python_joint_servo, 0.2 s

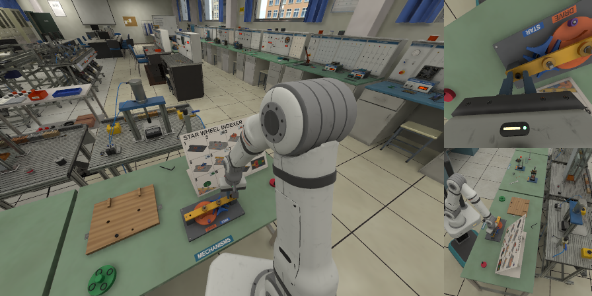R joints -26 19 132 0 28 11, 402 168 80, 0 0 -100, -25 97 0, 21. Torso joints 474. Base. Camera 7 161 715, 75 10 -65, 13 -99 0
arm.servo_j([-0.454, 0.338, 2.301, 0.006, 0.497, 0.192])
arm.gripper.move(0.021)
torso.move(0.474)
base.move(0.000, 0.000, 0.000)

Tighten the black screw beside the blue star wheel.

arm.servo_j([-0.457, 0.339, 2.301, -0.002, 0.498, -0.288])
